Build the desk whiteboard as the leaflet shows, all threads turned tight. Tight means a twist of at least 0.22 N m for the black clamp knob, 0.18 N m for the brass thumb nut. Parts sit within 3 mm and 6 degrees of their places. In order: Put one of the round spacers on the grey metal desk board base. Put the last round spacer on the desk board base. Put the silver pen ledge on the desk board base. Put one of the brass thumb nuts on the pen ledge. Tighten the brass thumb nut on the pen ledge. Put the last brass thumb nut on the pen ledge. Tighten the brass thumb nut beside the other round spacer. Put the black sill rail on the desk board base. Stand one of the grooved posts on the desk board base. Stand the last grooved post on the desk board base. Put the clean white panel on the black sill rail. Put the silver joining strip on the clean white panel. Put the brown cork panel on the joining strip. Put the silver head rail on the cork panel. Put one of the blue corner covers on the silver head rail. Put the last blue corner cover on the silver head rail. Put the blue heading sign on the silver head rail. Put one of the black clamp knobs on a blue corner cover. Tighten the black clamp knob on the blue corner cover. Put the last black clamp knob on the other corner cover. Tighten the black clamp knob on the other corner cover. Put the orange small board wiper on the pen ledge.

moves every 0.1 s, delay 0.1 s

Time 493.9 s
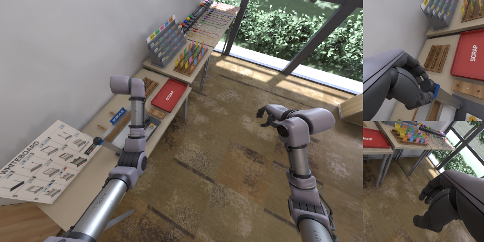C563 R600636318500600500499500600033t515523624i523570625m505571625r489540566l473537559e611632226 L434643362500600499524499403026t517473624i522431625m505433624r489460560l473463555e453627266 E500563

L501499501500554499500t499482495r500499497l500499498
L502500501500554499500t497483495l500499498
L501500500500554499500r500499498l500499498
L501500500500553499500t495484495i499508498r500499499
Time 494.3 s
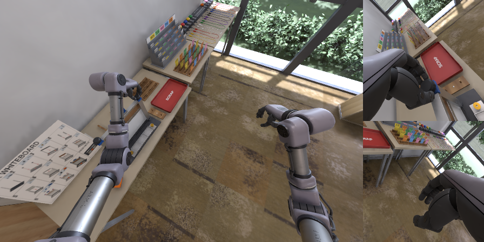C563 R600636318500600500499500600033t515523624i523570625m505571625r489540566l473537559e611632226 L434643362499600500447499415026t519473624i522431625m505434624r488459557l473462553e437624269 E500563

L501500500500551499500t496489497i500506499m500504499
L502501499500532499500t498496500i500502500m500501500
L502502498500507499500t502502500i500499500m500499500r500501501l500500501
L501503498500481500500m500498500
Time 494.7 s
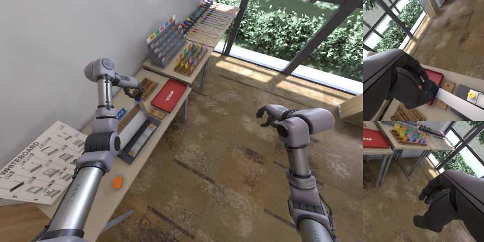C563 R600636318500600500499500600033t515523624i523570625m505571625r489540566l473537559e611632226 L434642362500600500409500458024t516472624i522432625m505435624r488458556l473461552e431608278 E500563

L501504499499462500500t502503500i500498500m500498500
L501503499500454500500i500498500m500498500
L501502500501450500500t502503500i500497500m500496500
L501501500501451500500t501504500i500497500m500495500
